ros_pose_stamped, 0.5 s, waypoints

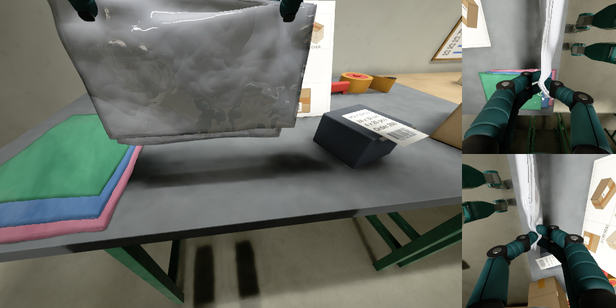R 397 -89 245, 1 0 -100, 100 -4 1, 0, tips 0 -10 144, 12 3 145, -12 2 146. L 405 90 246, 0 0 -100, -100 3 0, 0, tips 0 13 144, 12 0 145, -12 0 146. Base. Head -7 40. Camera 192 -10 234, 76 -9 -65, -12 -99 0
right_pose: {position: {x: 0.3972, y: -0.0892, z: 0.2451}, orientation: {x: 0.720, y: 0.694, z: 0.004, w: 0.003}}
right_gripper: {position: 0.0000}
right_thumb: {thumb_x: 0.0000, thumb_y: -0.0102, thumb_z: 0.1436}
right_index: {index_x: 0.0115, index_y: 0.0029, index_z: 0.1454}
right_middle: {middle_x: -0.0115, middle_y: 0.0023, middle_z: 0.1455}
left_pose: {position: {x: 0.4052, y: 0.0895, z: 0.2459}, orientation: {x: -0.696, y: 0.718, z: 0.001, w: 0.000}}
left_gripper: {position: 0.0000}
left_thumb: {thumb_x: 0.0000, thumb_y: 0.0132, thumb_z: 0.1438}
left_index: {index_x: 0.0115, index_y: -0.0002, index_z: 0.1448}
left_middle: {middle_x: -0.0115, middle_y: 0.0002, middle_z: 0.1460}
base: {forward: 0.0000, left: 0.0000, turn_left: 0.000}
head: {pan: -0.124, tilt: 0.705}

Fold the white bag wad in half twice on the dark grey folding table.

right_pose: {position: {x: 0.3685, y: -0.0891, z: 0.2123}, orientation: {x: 0.719, y: 0.695, z: 0.004, w: 0.003}}
right_thumb: {thumb_x: 0.0000, thumb_y: 0.0113, thumb_z: 0.1316}
right_index: {index_x: 0.0115, index_y: -0.0148, index_z: 0.1357}
right_middle: {middle_x: -0.0115, middle_y: -0.0159, middle_z: 0.1356}
left_pose: {position: {x: 0.3765, y: 0.0893, z: 0.2135}, orientation: {x: -0.695, y: 0.719, z: 0.001, w: 0.001}}
left_thumb: {thumb_x: 0.0000, thumb_y: -0.0093, thumb_z: 0.1322}
left_index: {index_x: 0.0115, index_y: 0.0155, index_z: 0.1357}
left_middle: {middle_x: -0.0115, middle_y: 0.0198, middle_z: 0.1349}
head: {pan: -0.122, tilt: 0.703}
